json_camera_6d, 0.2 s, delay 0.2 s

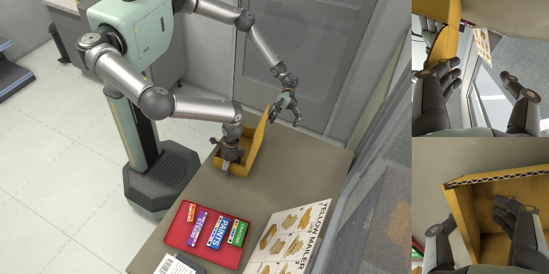R 101 123 1293, 2 66 75, 46 -68 58, 48, tips 0 -35 145, 23 32 146, 0 31 146, -23 31 146. L 332 -70 1295, -25 80 -54, 95 30 1, 74, tips 0 47 145, 23 -45 147, 0 -45 146, -23 -45 146. Base. Camera 1934, -3 -64 -77
{"right": {"position": [0.101, 0.123, 1.293], "rotation": [-0.888, -0.334, 0.315, 0.459, -0.675, 0.577], "gripper": 0.048, "thumb": [0.000, -0.035, 0.145], "index": [0.023, 0.032, 0.146], "middle": [0.000, 0.031, 0.146], "ring": [-0.023, 0.031, 0.146]}, "left": {"position": [0.332, -0.070, 1.295], "rotation": [-0.169, 0.515, 0.841, 0.953, 0.302, 0.007], "gripper": 0.074, "thumb": [0.000, 0.047, 0.145], "index": [0.023, -0.045, 0.147], "middle": [0.000, -0.045, 0.146], "ring": [-0.023, -0.045, 0.146]}, "base": [0.000, 0.000, 0.000]}

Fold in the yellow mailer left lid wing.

{"right": {"position": [0.100, 0.131, 1.301], "rotation": [-0.888, -0.338, 0.313, 0.461, -0.658, 0.595], "gripper": 0.056, "thumb": [0.000, -0.035, 0.144], "index": [0.023, 0.038, 0.149], "middle": [0.000, 0.038, 0.149], "ring": [-0.023, 0.039, 0.148]}, "left": {"position": [0.327, -0.075, 1.299], "rotation": [-0.162, 0.516, 0.841, 0.955, 0.297, 0.001], "gripper": 0.069, "thumb": [0.000, 0.044, 0.145], "index": [0.023, -0.041, 0.147], "middle": [0.000, -0.041, 0.146], "ring": [-0.023, -0.041, 0.146]}, "base": [0.000, 0.000, 0.000]}
